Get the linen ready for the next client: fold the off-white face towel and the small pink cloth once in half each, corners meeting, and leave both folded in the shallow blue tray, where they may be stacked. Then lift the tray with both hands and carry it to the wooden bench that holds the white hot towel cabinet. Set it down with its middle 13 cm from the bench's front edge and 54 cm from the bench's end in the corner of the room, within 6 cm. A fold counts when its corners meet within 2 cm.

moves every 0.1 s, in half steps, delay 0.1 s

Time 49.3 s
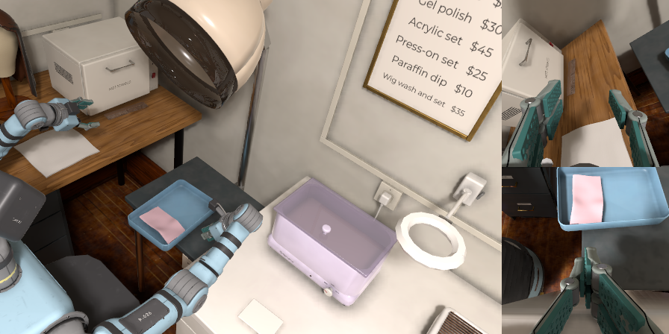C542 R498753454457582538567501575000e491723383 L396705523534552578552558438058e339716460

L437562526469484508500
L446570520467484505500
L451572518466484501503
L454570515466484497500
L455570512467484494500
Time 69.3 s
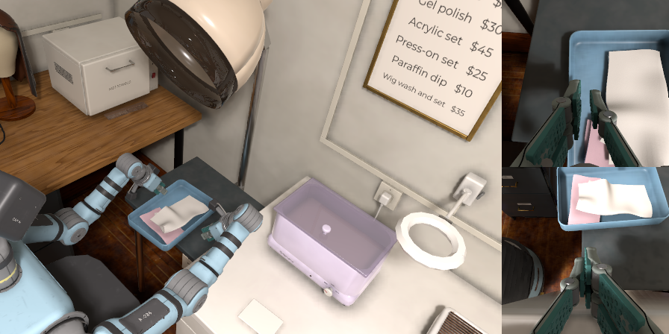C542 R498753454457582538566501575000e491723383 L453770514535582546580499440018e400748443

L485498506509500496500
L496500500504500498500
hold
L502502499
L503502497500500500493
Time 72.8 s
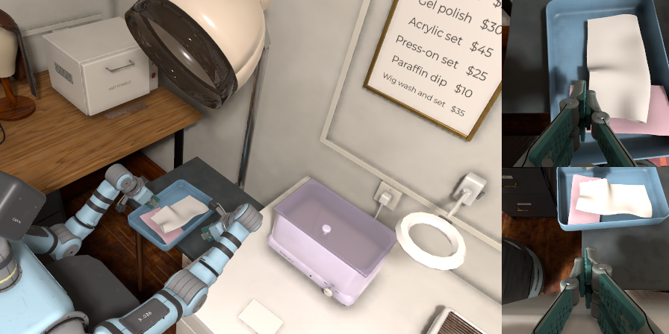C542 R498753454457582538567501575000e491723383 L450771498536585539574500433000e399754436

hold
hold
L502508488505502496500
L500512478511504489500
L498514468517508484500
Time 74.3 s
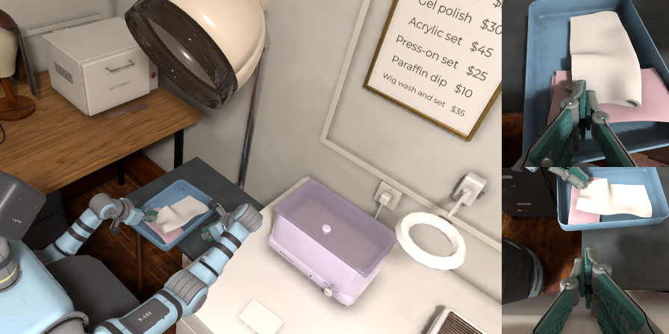C542 R498753454457582538567501575000e491724383 L451780490552570549569499428000e386766420

L508502514
L506500515
L506498515
L505498513
L505498513
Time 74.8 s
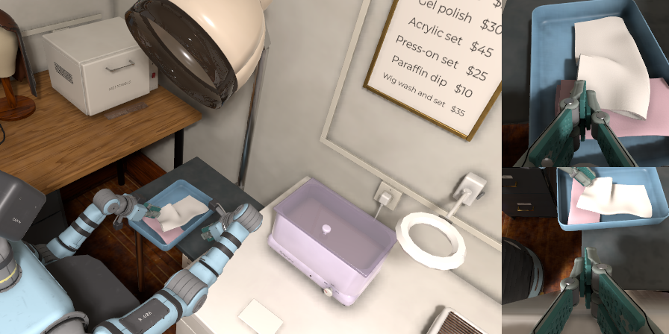C542 R498753454457582538567501575000e491724383 L452780494552570549569499428000e387764424

L505498511
L503498507
L501492502
L498484496
L495472498497494503500
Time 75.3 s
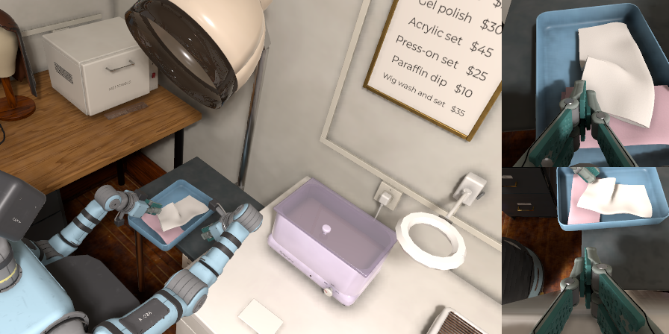C542 R498753454457582538567501575000e491724383 L452779497552570549569499428000e388763426

L491468504492488508500
L491470510489486511500
L494476511489488511500
L498488505494492507500
L500496500
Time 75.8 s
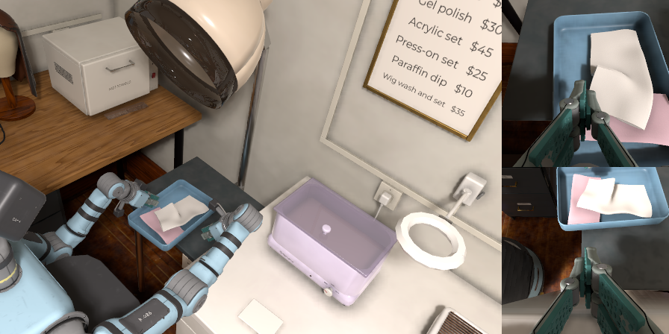C542 R498753454457582538567501575000e491723383 L450771499542577548576499435000e393759431

hold
hold
L510508498500506500500
L520514496500512500500
L530518494500520500500
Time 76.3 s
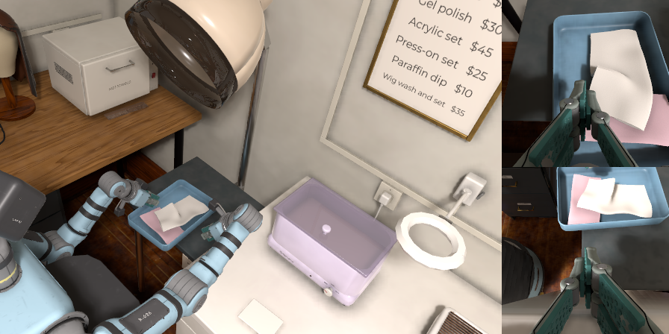C542 R498753454457582538567501575000e491723383 L450771499542577548575499434000e394759432

L536522494500526500500
L533524497500520500500
L527522502502512499500
L517518504502506499500
L512514502
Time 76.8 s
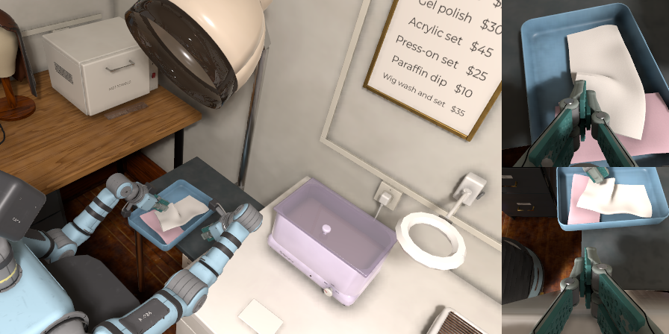C542 R498753454457582538567501575000e491724383 L459777499549577540563500422000e396757433

hold
hold
hold
hold
L502504499
L502510499
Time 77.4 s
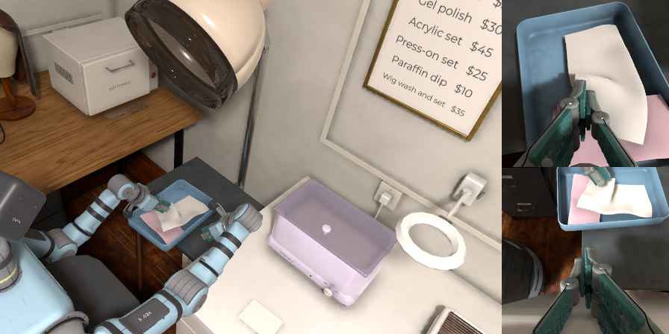C542 R498753454457582538567501575000e491723383 L459778499550577540563500422000e396757433

L501512497498500501500
L501514497
L502512499500500500500
L502512499
L502512499
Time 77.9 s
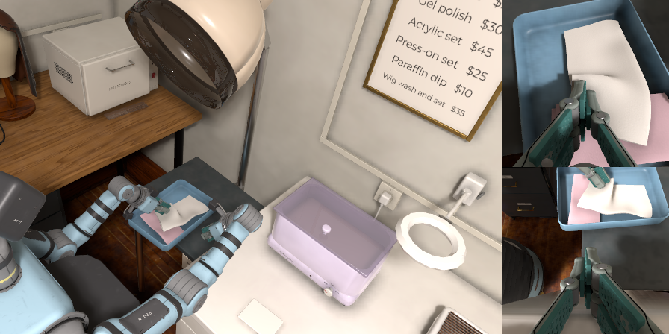C542 R498753454457582538567501575000e491723383 L459781500550577540563499422000e396758433

L502502499
hold
L504502498
hold
hold
hold
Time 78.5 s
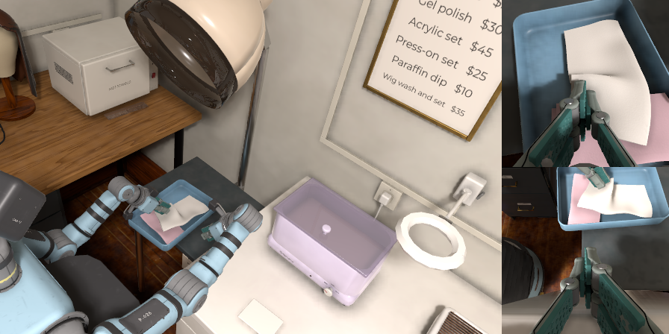C542 R498753454457582538567501575000e491723383 L459781499550577540563500422000e396758433

L501504497
L498504496502498499500
L496504495502494499500
L491504495502490499500
L487504495500488500500
L486504493501486502500
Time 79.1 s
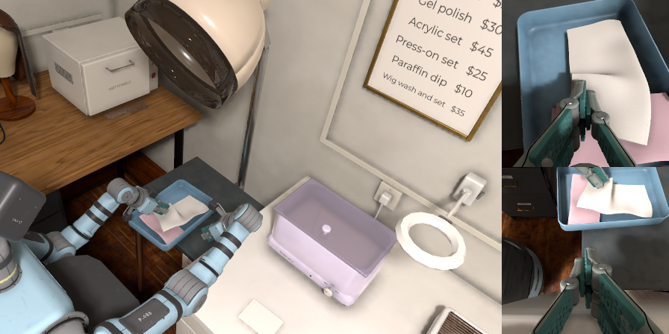C542 R498753454457582538567501575000e491723383 L458781499549576542565500424000e395759431

L486504493501484502500
L488504492500484500500
L491504493498488501500
L491504495499490503500
L494500496
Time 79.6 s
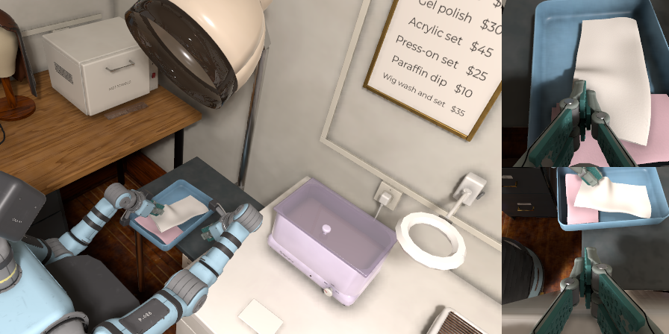C542 R498753454457582538567501575000e491723383 L454781497543576548575500434000e395761427

L499494498
L500482500500498500500
L498470501
L488466503500496500500
L477466507500494500500
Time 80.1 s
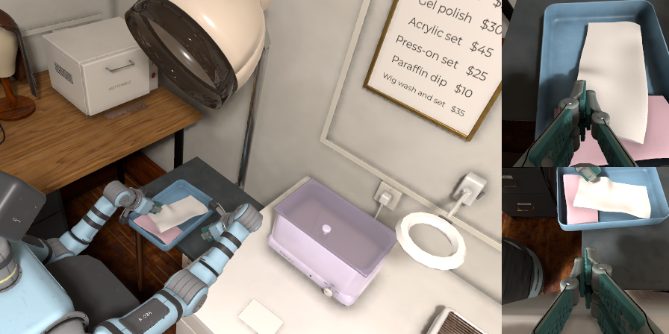C542 R498753454457582538567501575000e491723383 L453777497541577549577500436000e396760427

L475474508
L482482508501496502500
L491490504
hold
hold
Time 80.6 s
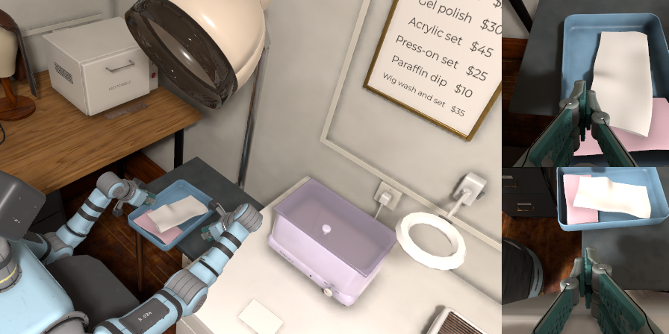C542 R498753454457582538567501575000e491723383 L448770499539577551579500439000e394759431

hold
L503502507500500500510
L503502518500500500523
L503500533
L506498545502498499532
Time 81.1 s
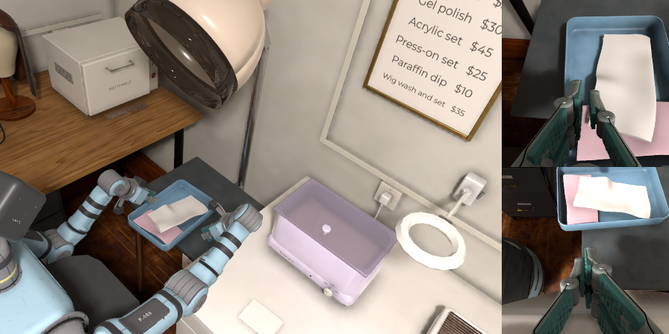C542 R498753454457582538567501575000e491724383 L448770502539577551579500439015e394758433

L507496553
L506494552500498500512
L504496537
L501496523502498499500
L502498510
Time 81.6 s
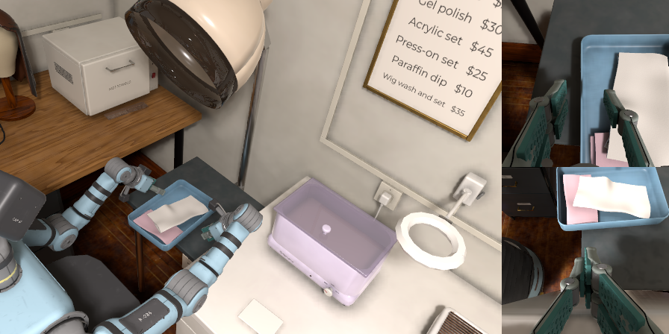C542 R498753454457582538567501575000e491724383 L449770515538577551580500440045e395752442

hold
hold
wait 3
L504500498
hold
hold
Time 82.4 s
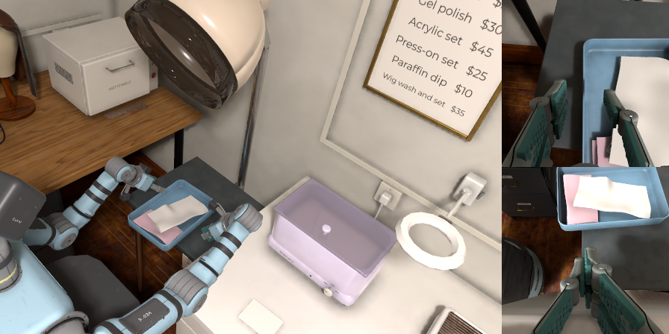C542 R498753454457582538567501575000e491723383 L449769516538577552580500441045e395751442

hold
R492508501499498498500 L503510497
R481514506497498499500 L503520497
R468522511496496495500 L502532499
R457528516495496493500 L500542500
R447542519492494490500 L499546498500502500500
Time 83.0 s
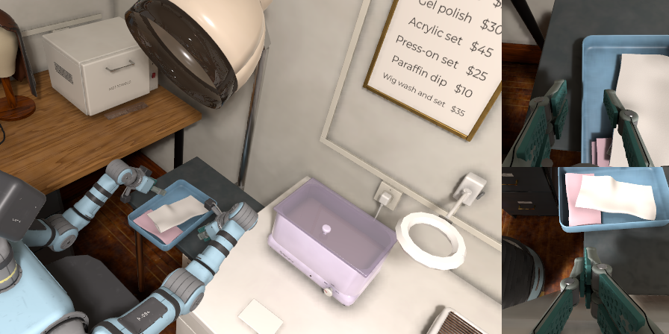C542 R494756455458583535565501576000e488724385 L450773516538577552580500440045e395752441

R446554520492492490500 L499546498
R452560515494492490500 L499536498
R463558509496494491500 L501524497500500500460
R477542503497498493500 L501510497500500500460
R486528502498498494500 L501504497502500499460
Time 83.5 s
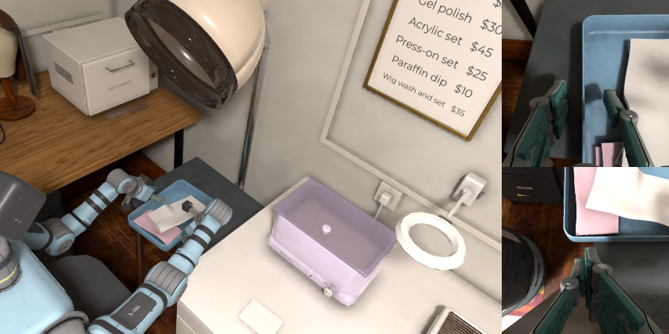C542 R481769460463589527560501580000e478725389 L449783516539577551580500440043e393754439

R493514499 L501500497502500499471
hold
hold
hold
hold
hold
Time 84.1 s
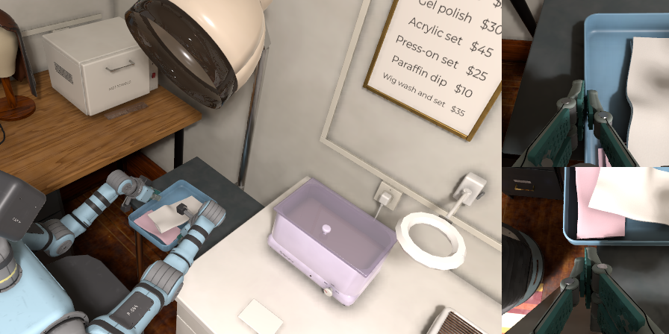C542 R479773461465590526560500580000e476726390 L449783516539576552580500440002e393755439

hold
R500500494
hold
R500500496
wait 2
R500508496
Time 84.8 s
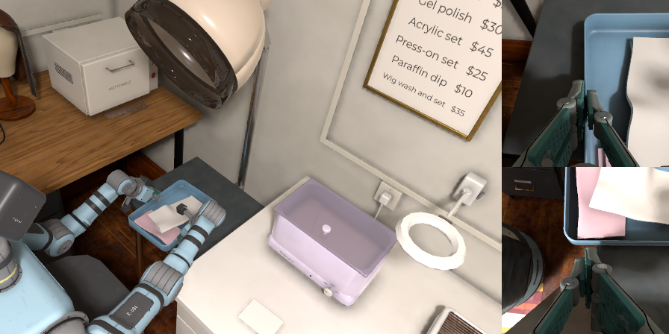C542 R479773461465590526560500580000e476726390 L449783516539576552580500440002e393755439

R500518496
R498532496500502500500
R498542496
R495542498
R494532500
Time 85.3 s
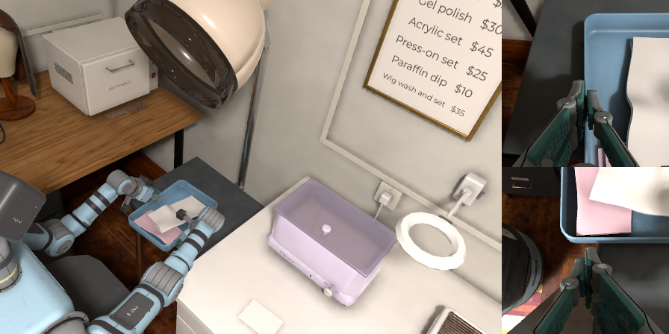C542 R479780461465590526560501580000e476726389 L449783516539576552580500440002e393755439

R490520502
R488508503500500500500
R487502505
R488500503e499438520
R489498500e493464514
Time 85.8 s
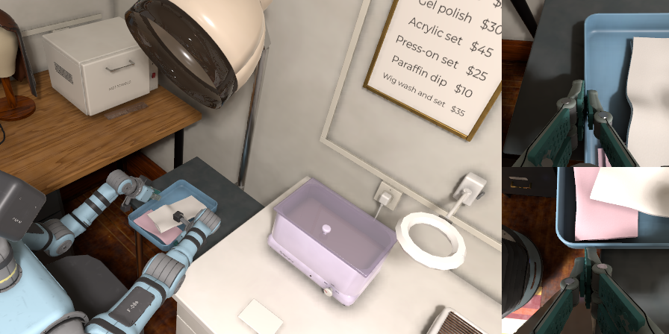C542 R476784463464590525560501580000e477720392 L449783516539576552580500440002e393755439

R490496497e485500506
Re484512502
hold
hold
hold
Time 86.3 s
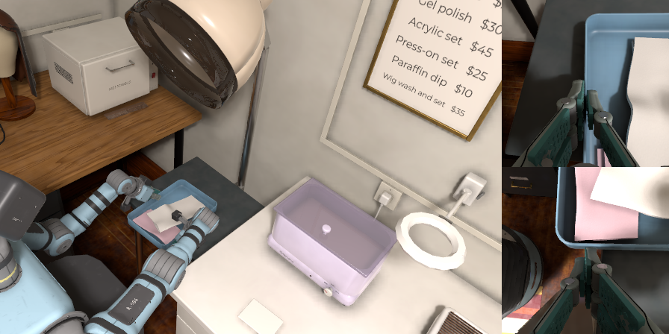C542 R475784463465590525560502580000e477718392 L449783517538576552580501440002e393754439

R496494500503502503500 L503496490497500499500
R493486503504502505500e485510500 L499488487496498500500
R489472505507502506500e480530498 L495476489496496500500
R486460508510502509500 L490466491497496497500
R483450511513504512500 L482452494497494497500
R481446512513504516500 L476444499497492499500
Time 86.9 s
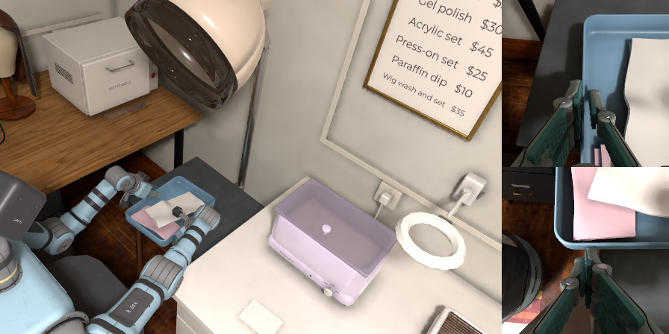C542 R474778465462588528560501580000e476723391 L447778516537576553582500442010e392754440

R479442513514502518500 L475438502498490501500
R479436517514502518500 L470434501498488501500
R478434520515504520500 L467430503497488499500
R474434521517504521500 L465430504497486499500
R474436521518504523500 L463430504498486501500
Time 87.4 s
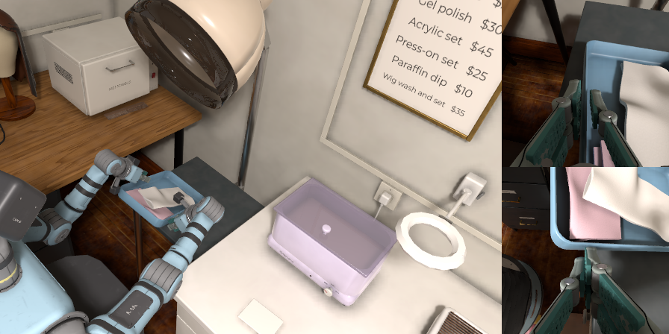C542 R470762469451578539562500578000e475725391 L438761518532576556587500450010e389750446

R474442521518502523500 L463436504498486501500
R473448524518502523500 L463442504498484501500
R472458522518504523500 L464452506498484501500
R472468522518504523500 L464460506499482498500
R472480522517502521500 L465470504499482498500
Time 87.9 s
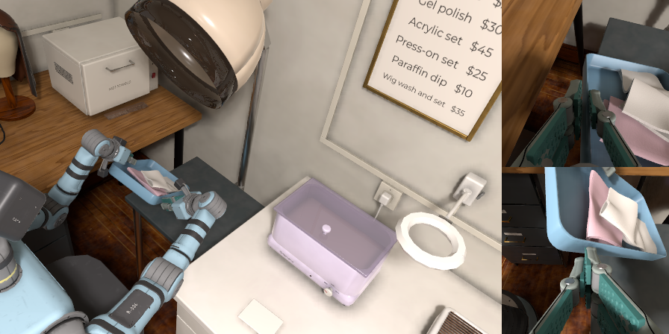C542 R464747476439560552565500576000e476724391 L426745521524577559592501461007e385743454

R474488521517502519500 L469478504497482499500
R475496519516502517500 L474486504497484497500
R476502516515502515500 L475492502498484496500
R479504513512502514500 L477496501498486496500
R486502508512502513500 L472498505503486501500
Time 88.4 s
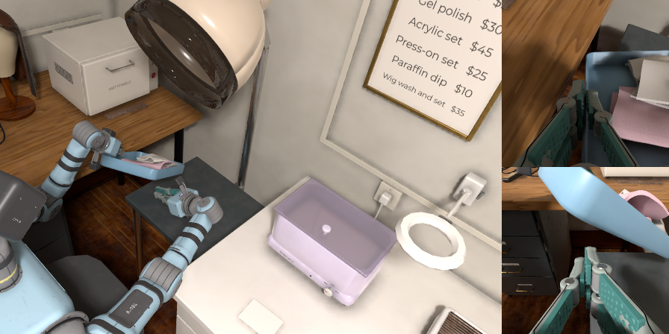C542 R458744482431541560566500575000e475724391 L418740522519578560596499471002e380739457

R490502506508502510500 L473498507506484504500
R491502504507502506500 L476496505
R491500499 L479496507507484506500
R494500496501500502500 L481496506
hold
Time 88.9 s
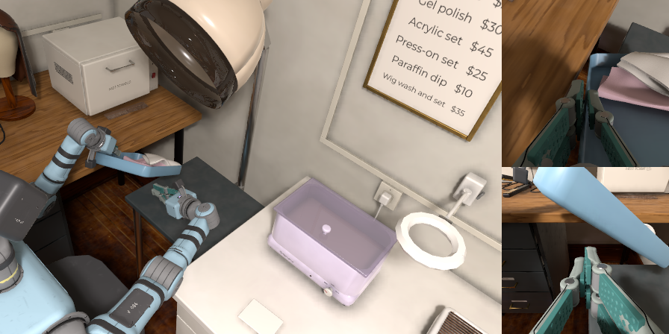C542 R456745485429531563567500574000e475723391 L415740522519579558596496473004e376738458

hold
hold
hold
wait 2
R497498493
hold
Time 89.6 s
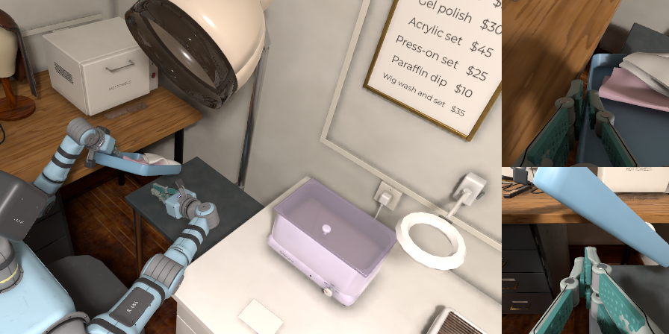C542 R455745486429531563566501575000e476721392 L414740523519579558596496474005e375738458

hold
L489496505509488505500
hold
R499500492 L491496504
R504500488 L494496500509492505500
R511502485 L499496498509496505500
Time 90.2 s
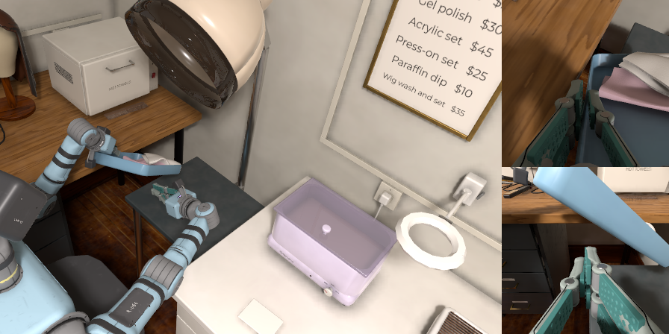C542 R456745485429531563567501575000e476722391 L414740522518579559597497474005e376738458

R519502479 L506496493508502503500
R524502475 L515496489507508501500
R524502473499498498500 L521496487506512500500
R517502473498496494500 L519498488508512499500
R512502478495494493500 L521502489509514496500
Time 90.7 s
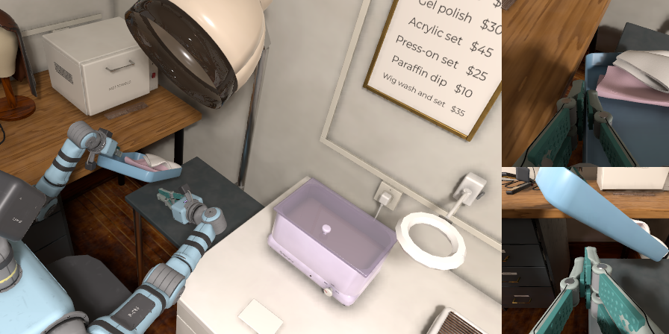C542 R461745481429533563566500575000e477727389 L417740521522577560594500466002e377740457

R511500478494492492500 L520502490513510495500
R509500479492490492500 L515502494520506490500
R506500478492490492500 L511502495523504488500
R504500479492490490500 L508502494525504487500
R505500481494490490500 L507502495525504487500
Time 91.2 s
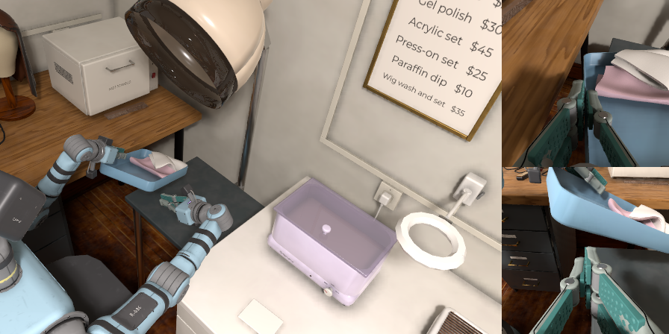C542 R464746476428541555561500580000e480725389 L420740519531564571592499460002e372745453

R504500479494490490500 L507502497525504487500
R503500481494492492500 L509502496526504489500
R503502486496494495500 L510502494528502489500
R503500490497496497500 L510502494525502487500
R501500493 L508502494523504488500
